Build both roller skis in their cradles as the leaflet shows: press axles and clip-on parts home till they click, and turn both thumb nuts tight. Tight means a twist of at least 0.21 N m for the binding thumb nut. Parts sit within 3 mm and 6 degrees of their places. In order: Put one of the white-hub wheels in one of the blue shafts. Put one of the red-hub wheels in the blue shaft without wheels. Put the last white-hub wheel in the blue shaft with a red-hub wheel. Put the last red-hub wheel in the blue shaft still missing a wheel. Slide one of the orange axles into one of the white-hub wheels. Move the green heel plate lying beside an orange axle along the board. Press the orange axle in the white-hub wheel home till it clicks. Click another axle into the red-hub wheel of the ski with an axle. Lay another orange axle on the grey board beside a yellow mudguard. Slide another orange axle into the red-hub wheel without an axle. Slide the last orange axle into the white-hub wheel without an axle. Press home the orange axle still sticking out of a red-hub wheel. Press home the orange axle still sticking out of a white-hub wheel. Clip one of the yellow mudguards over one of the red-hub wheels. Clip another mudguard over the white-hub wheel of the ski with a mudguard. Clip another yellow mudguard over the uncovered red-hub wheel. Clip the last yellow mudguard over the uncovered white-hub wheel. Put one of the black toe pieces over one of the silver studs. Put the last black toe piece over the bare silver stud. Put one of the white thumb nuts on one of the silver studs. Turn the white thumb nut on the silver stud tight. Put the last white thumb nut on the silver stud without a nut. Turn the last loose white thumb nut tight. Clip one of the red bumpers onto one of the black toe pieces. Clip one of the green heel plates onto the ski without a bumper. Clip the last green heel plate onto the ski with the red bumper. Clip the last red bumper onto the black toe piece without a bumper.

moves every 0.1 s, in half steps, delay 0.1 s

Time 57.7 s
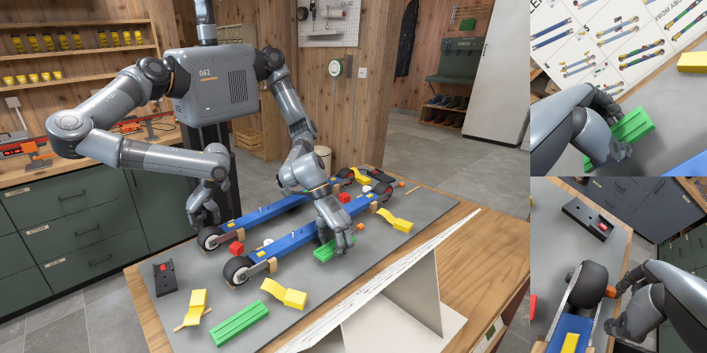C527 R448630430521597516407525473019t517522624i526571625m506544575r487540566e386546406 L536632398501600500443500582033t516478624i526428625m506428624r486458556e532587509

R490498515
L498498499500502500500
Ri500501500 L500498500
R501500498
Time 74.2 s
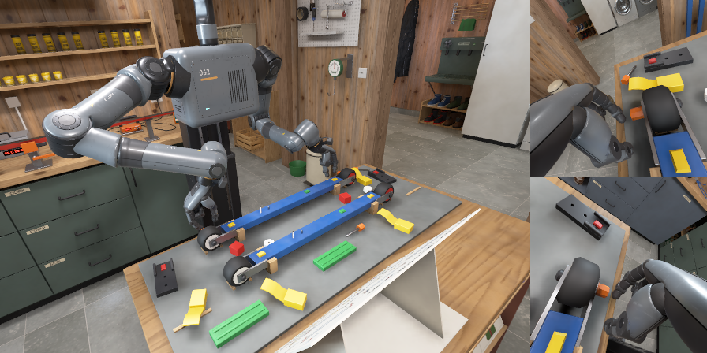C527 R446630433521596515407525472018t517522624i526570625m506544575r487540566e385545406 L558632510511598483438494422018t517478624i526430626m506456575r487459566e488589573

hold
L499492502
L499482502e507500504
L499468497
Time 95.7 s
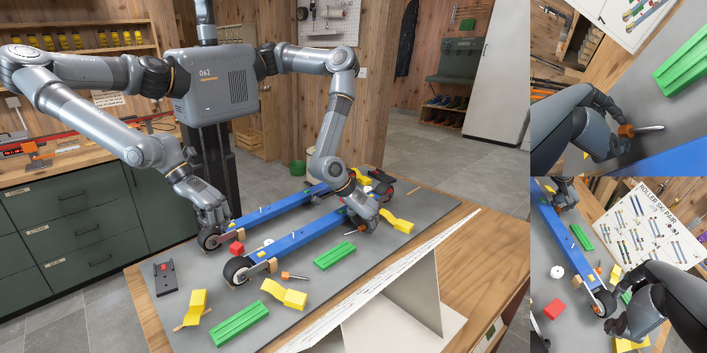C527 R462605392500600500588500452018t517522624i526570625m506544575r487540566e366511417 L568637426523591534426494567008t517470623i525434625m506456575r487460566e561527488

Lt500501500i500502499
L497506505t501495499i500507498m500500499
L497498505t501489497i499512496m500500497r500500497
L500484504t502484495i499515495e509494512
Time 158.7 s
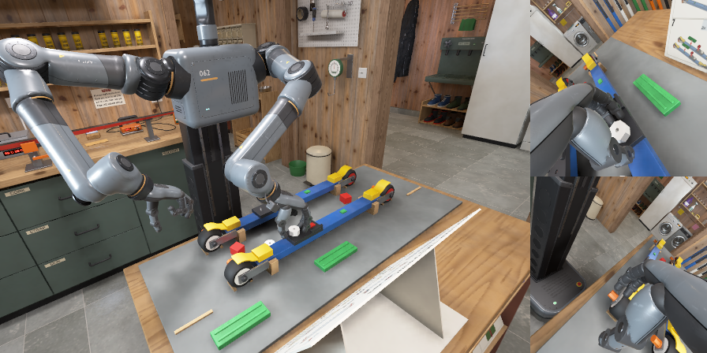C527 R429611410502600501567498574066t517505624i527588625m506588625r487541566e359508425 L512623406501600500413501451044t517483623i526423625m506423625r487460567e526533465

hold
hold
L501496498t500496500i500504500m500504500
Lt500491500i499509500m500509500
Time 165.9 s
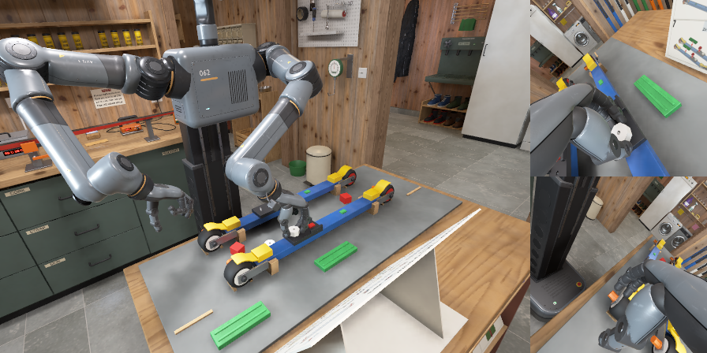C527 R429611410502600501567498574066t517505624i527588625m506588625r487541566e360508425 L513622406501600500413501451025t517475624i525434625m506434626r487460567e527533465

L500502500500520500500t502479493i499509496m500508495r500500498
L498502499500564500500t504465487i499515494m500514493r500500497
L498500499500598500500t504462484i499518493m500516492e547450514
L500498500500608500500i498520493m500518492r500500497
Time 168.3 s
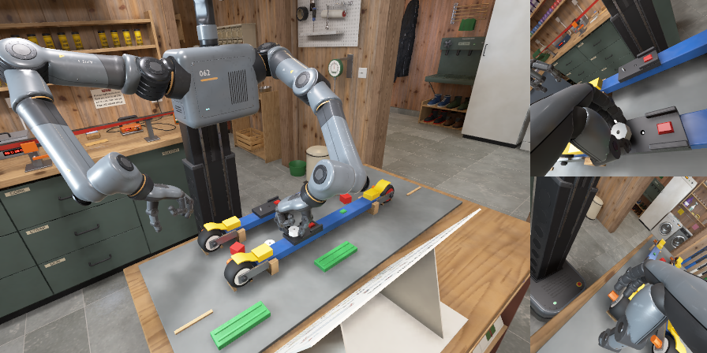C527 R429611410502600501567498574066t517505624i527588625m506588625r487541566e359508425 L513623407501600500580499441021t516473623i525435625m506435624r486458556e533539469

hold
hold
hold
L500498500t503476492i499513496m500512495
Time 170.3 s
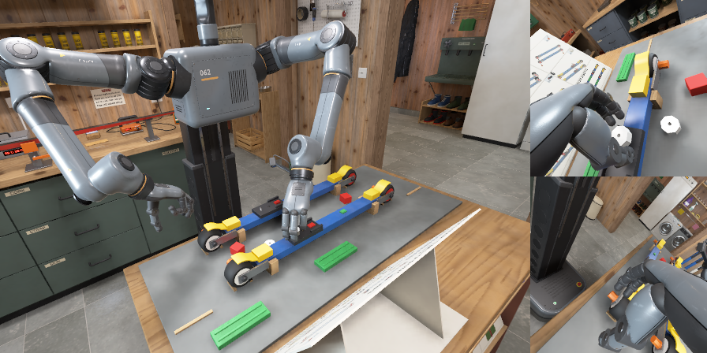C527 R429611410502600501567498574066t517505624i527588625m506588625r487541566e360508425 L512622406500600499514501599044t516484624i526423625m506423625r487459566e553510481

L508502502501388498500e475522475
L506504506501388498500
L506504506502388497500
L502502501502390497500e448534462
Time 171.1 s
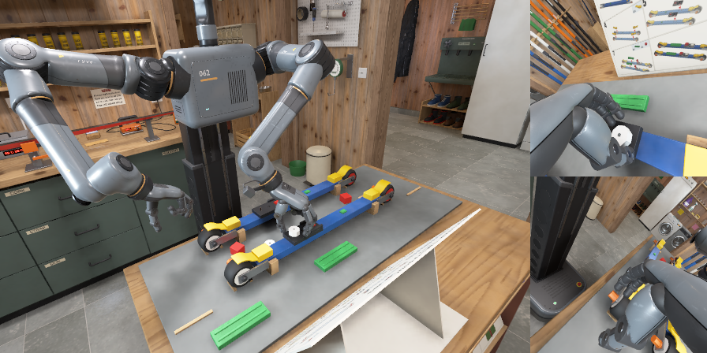C527 R429611410502600501567498574066t517505624i527588625m506588625r487541566e360508425 L513621406501600499400501507044t516484624i526423625m506423625r487459566e536521468

L502502505503416499500
L499502502501444498500
L497502501501474498500
hold
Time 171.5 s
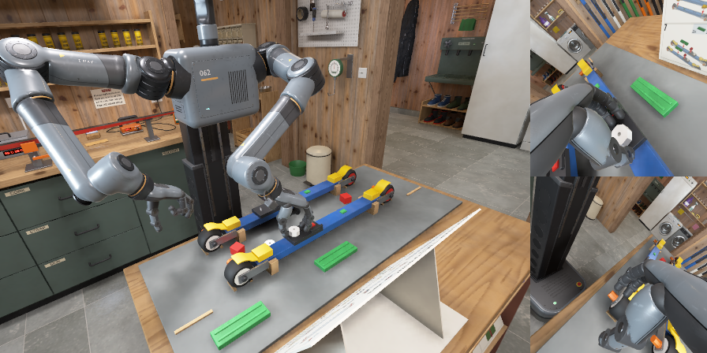C527 R429611410502600501567498574066t517505624i527588625m506588625r487541566e360508425 L513622406502600500410501456044t516484624i526423625m506423625r487459566e528531465

hold
hold
hold
L500502500t500497500i500504500m500504500
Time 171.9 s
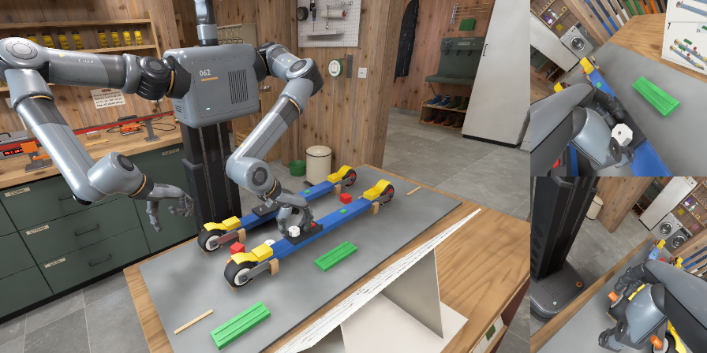C527 R429611410502600501567498574066t517505624i527588625m506588625r487541566e360508425 L513622406502600500411502455044t516484624i526423625m506423625r487459566e528532465

L498504499499500502500t500491500i499509500m500510500
Lt500488500i499512500m500513500
Lt500489500i499512500m500512500
Lt500491500i499506500m500506500
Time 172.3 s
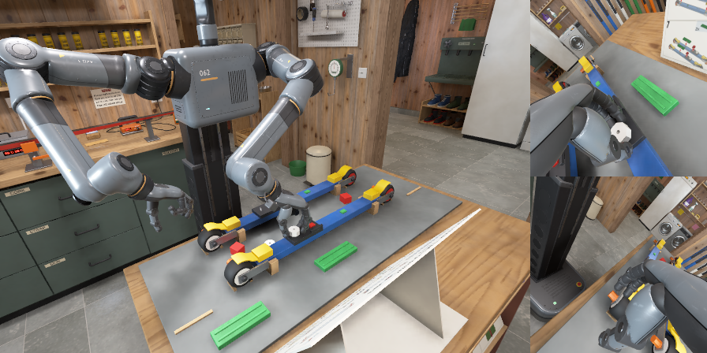C527 R429611410502600501567498574066t517505624i527588625m506588625r487541566e360508425 L513623406501600500411501455026t516475624i525432625m506433625r487459566e528532465

L500500500500508500500t501500500i500501500m500502499
L498500499500546500500t502485496i499507498m500508496r500500499
L498502499500586500500t503472490i499514495m500515493r500500497e541456513
L500500500500606500500t504463483i498520492m500520490
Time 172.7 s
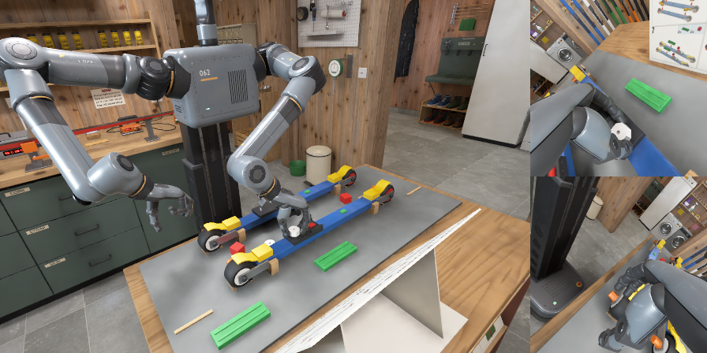C527 R429611410502600501567498574066t517505624i527588625m506588625r487541566e360508425 L513623406501600500403501477023t517474624i525435625m506434625r487459566e530531466

L499500502500610500500r500500497e554444523
L499500502500610500500t504463484i498520493m500521491r500500497
L499498502499604502500e551452533
L501498503499580502500r500500497
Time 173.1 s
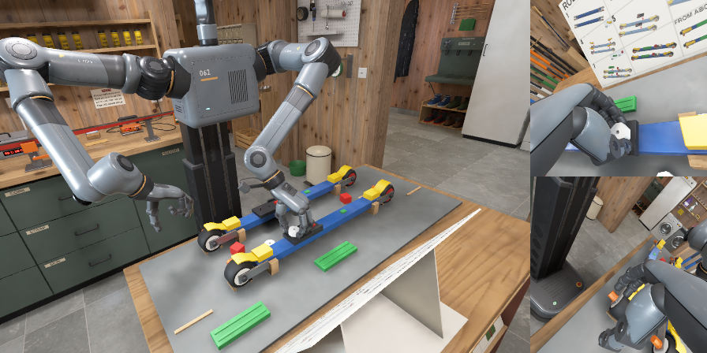C527 R429611410502600501567498574066t517505624i527588625m506588625r487541566e360508425 L513623406502600500416501554021t517473623i525436625m506435625r487459562e540520470

L501498503500552500500
L500500500500538500500t504465485i499518493m500520491r500499497e517486514
L500500500499536502500t503466486m500519491
L502498501499536502500t503467487i499517494m500519492r500499498
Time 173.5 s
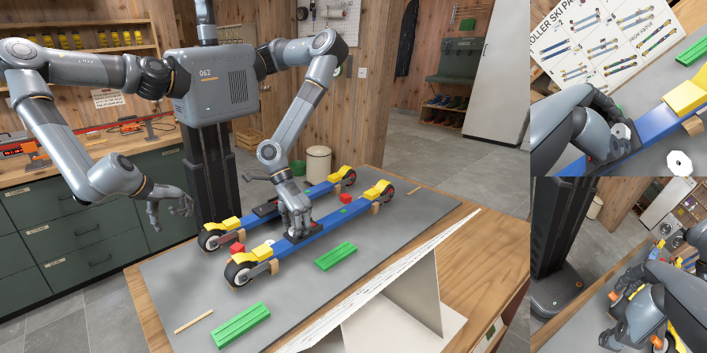C527 R429611410502600501567498574066t517505624i527588625m506588625r487541566e360508425 L513623406502600500444501583021t517473623i525436625m506435625r487459559e546515474

L502498501500536500500m500518492r500499498e514492512
L502500501500536500500t504468487
L502500501500536500500i499516494r500499499
L501498498499536502500
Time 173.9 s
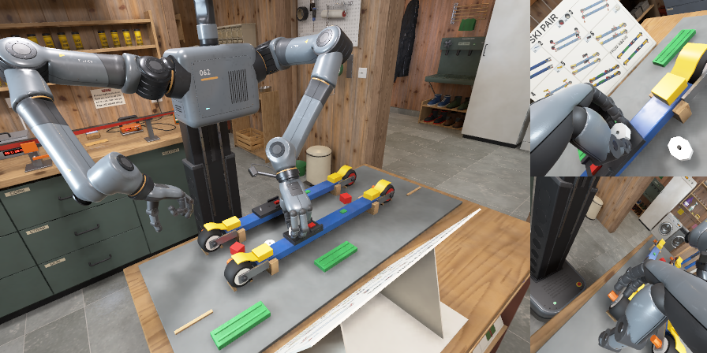C527 R429611410502600501567498574066t517505624i527588625m506588625r487541566e360507425 L513623407501600500468501595021t516473623i525436625m506435625r486458557e550513477

L501498498499536502500e515494515
L501498498500536500500
L501498498500540500500
L501498498499566502500
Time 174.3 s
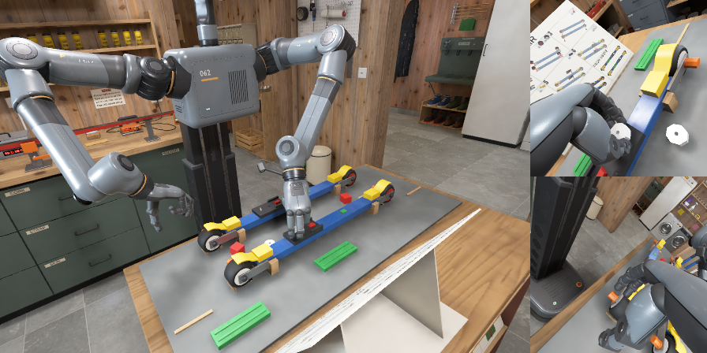C527 R429611410502600501567498574066t517505624i527588625m506588625r487541566e360508425 L513623407501600500495500600021t516473623i525436625m506435625r486457556e553512480

L501498498499594502500
L502498501500606500500
L502500501500610500500
L503500499500610500500
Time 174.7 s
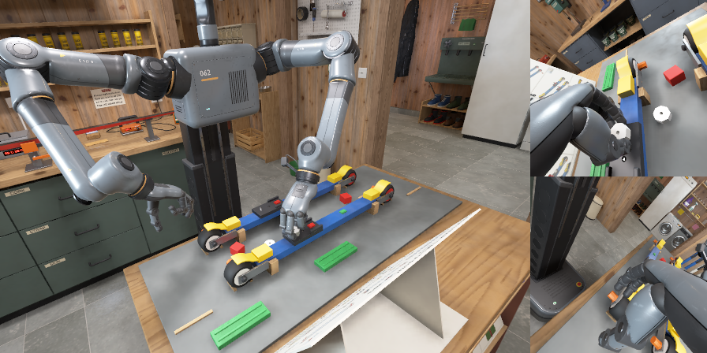C527 R430611410502600501567498574066t517505624i527588625m506588625r487541566e360508425 L512623407501600500559500581021t516473623i525436625m506435625r486457556e558516485

L503500499500610500500
L501500498502610501500
L501500498502610501500
L501500498500610500500t503467487i499517494m500519492
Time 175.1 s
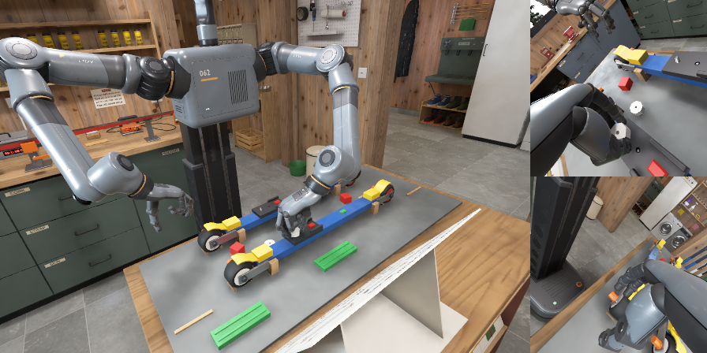C527 R429611410502600501567498574066t517505624i527588625m506588625r487541566e360508425 L513623407501600500599499512021t516473623i525436625m506435625r486457556e552525479

L501500498500608500500
L499500497500592500500
L497500496501570498500e408574476
L497498498501540498500
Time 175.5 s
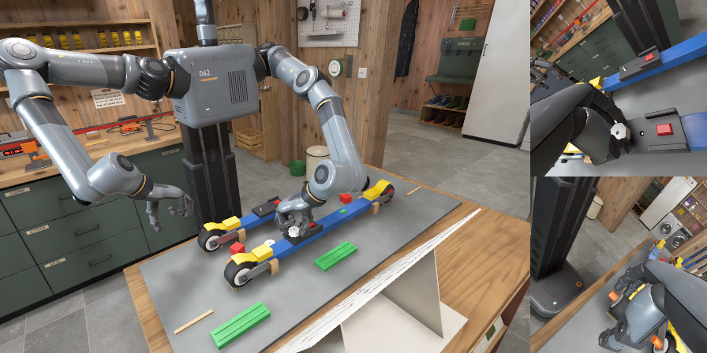C527 R429611410502600501567498574066t517505624i527588625m506588625r487541566e360508425 L513623407500600500582499443021t516473623i525436625m506435625r486457556e534538469

L497498498500514500500
hold
Lt504468488i499516495m500518492
Lt503476492i499512496m500514494
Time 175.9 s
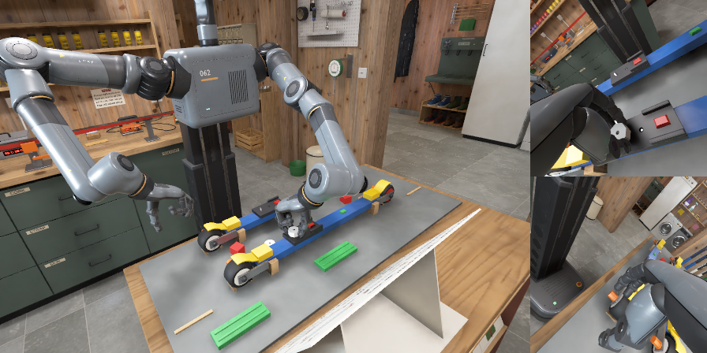C527 R429611410502600501567498574066t517505624i527588625m506588625r487541566e360508425 L513623407500600500575500434021t516473623i525436625m506435625r486457556e526545467

Lt501491498i500504499m500505498
L498498499t500501500i500499500m500499500
L498496499t500501500i500499500
L500496500500494500500t500501500i500498500m500498500
L500500500500460500500t500501500i500498500m500498500e558474519
L500500500498424499500t500504499i501494499m500494499r500501502
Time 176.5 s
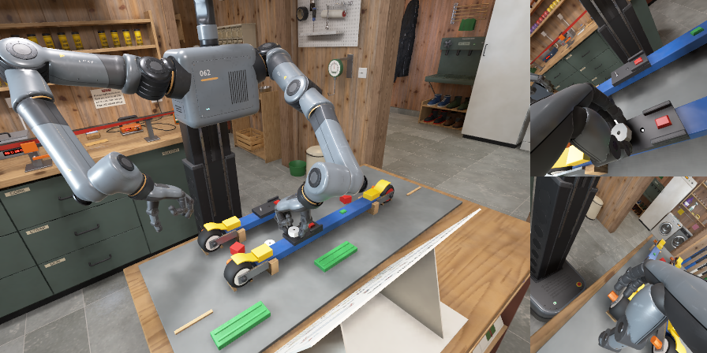C527 R429611410502600501567498574066t517505624i527588625m506588625r487541566e360508425 L513623407501600500576499435026t516476624i525434625m506433626r486457556e527544467

L500496500498404499500t500510499i501489499m500490499r500501505
L502496501499394502500t500508500i501489499r500503507
L499496502499390502500t501505500i501494500r500502507
L497498501499390502500t501500501m500499500r500501505
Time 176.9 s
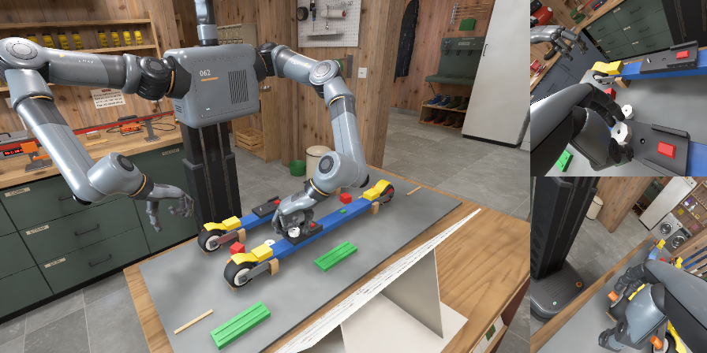C527 R429611410502600501567498574066t517505624i527588625m506588625r487541566e360508425 L513623406502600500600498495042t516483623i526424624m506424625r487459561e549534477

L497498501499388502500r500500503
L497500501499388502500r500500502
L496500500499388502500
L496500500499390502500
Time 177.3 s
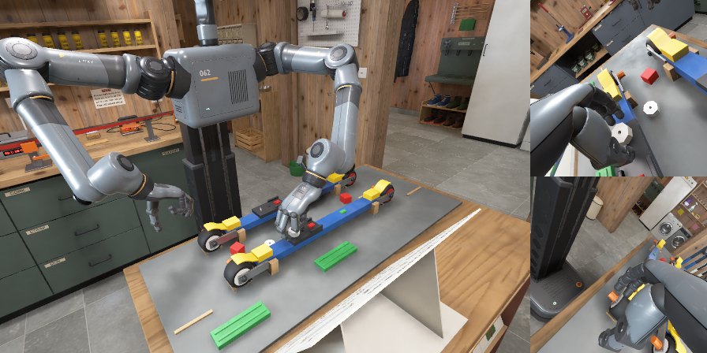C527 R429611410502600501567498574066t517505624i527588625m506588625r487541566e360508425 L512623407501600500572499569044t517484624i526423624m506423625r487460566e560524487

L498500499499390502500e422400439
L503500499500388500500e402418434
L507502499500390496500e414456445
L509502500500392496500e452502467
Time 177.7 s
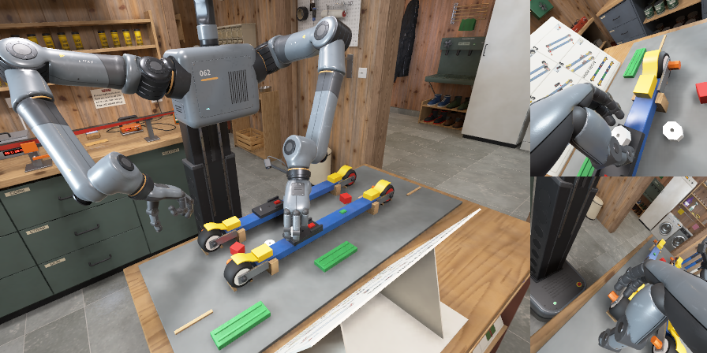C527 R429611410502600501567498574066t517505624i527588625m506588625r487541566e360508425 L512622406498600500500500600044t517483624i526423624m506423625r487460566e546505476

L510504503502392497500e492552482
L508504507504390497500e496572482
L506504506504388497500e473564474
L500504504504388497500e453552469
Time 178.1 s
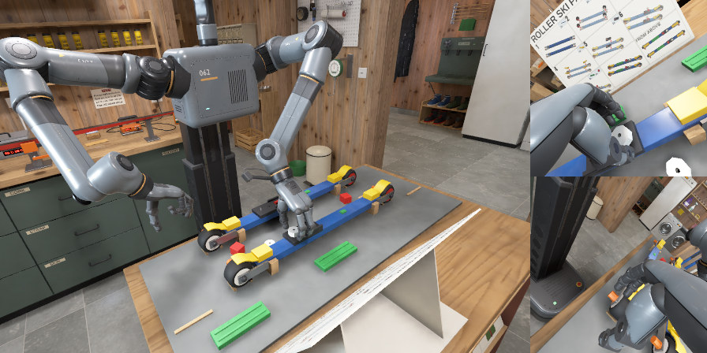C527 R429611410502600501567498574066t517505624i527588625m506588625r487541566e360507425 L513622406500600499428501569044t517483624i526423624m506423625r487460566e541511471

Re495506504 L497502501502390497500e461570476
L497500501501390498500
L502502505503410499500
L502504505503442499500
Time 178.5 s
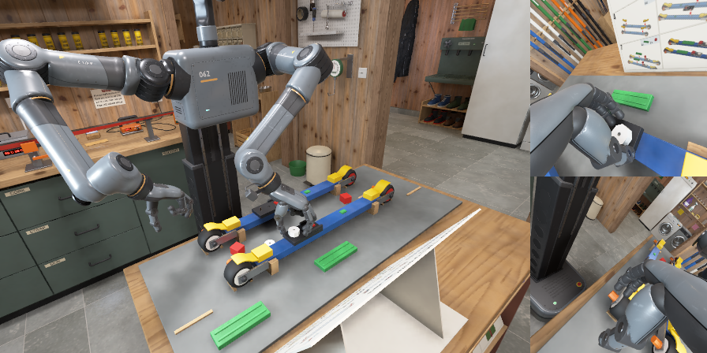C527 R429611410502600501567498574066t517505624i527588625m506588625r487541566e359508425 L513622406501600499400501495044t517483624i526423624m506423625r487460566e533525466

L501502503501472498500
L500500500500490500500
L499500502500498500500
hold
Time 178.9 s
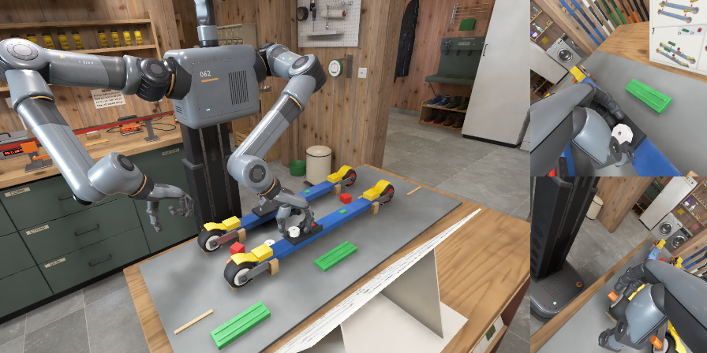C527 R429611410502600501567498574066t517505624i527588625m506588625r487541566e359508425 L513622406501600500405501468044t517483624i526423624m506423625r487460566e529530465

hold
hold
L498502499t500496500i500503501m500504500
L498504499t500491500i499508500m500509500
Lt500488500i499512500m500512500
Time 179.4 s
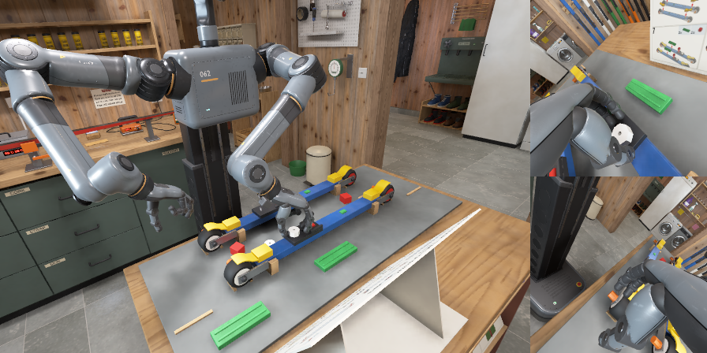C527 R429611410502600501567498574066t517505624i527588625m506588625r487541566e359508425 L513622406501600500405501468043t517483624i526423625m506423625r487460566e529530465

Lt500488500i499513500m500512500
L500500500t500496499i500502500m500502499
L500500500500508500500t501485495i500505498m500505497r500500498
L500502500500546500500t503471489i499511496m500512494r500500497
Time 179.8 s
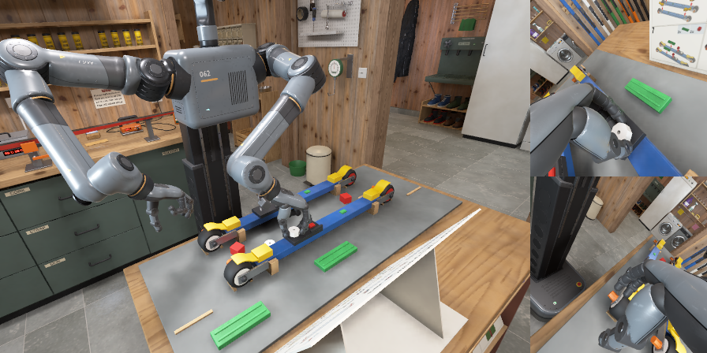C527 R429611410502600501567498574066t517505624i527588625m506588625r487541566e359508425 L513623406501600500405501468025t517475625i525433625m506433625r487460566e529530465

L500500500500586500500t504464484i499517493m500517492e541454516
L502498501500606500500t504466485i499516494r500500497
L503498499500610500500t504465485i499518494m500519492r500500497e550446525
Re501498498 L503498499500610500500
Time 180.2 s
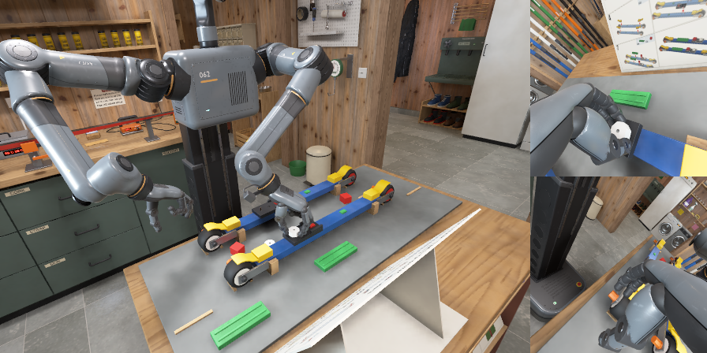C527 R429611410502600501567498574066t517505624i527588625m506588625r487541566e359508425 L513623406501600500402501520021t517471623i525434624m506433624r487460563e536523468

L501498498500612500500r500500497e552452538
L500498500499612502500e554460543
L501498498499610502500
L501498498499610502500r500499498e549490543
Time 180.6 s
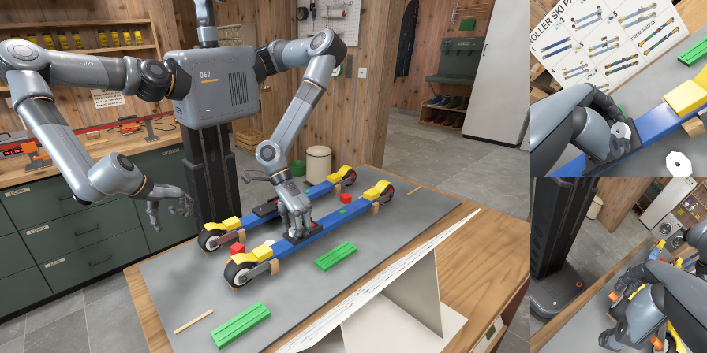C527 R429611410502600501567498574066t517505624i527588625m506588625r487541566e359508425 L513623406501600500447501585021t517472623i525434624m506433624r487460560e546514475

L501498498499612502500
L499498497500612500500
L500498500500612500500r500499498
L500498500499612502500
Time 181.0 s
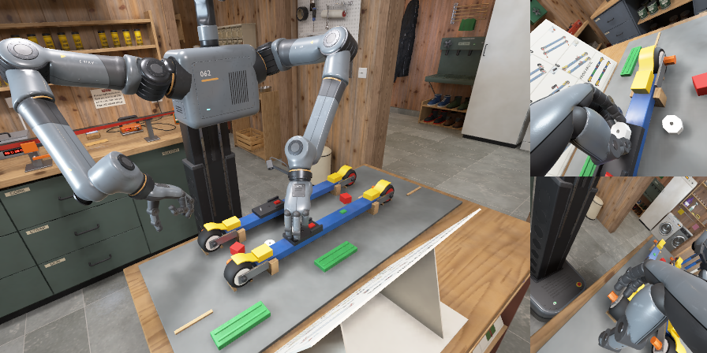C527 R430611410502600501567498574066t517505624i527588625m506588625r487541566e359508425 L513624407501600500525499597021t517472623i525435624m506434624r487459558e556514483

L500498500499608502500
L500498500499592502500
L498498499500576500500
L498498499500570500500
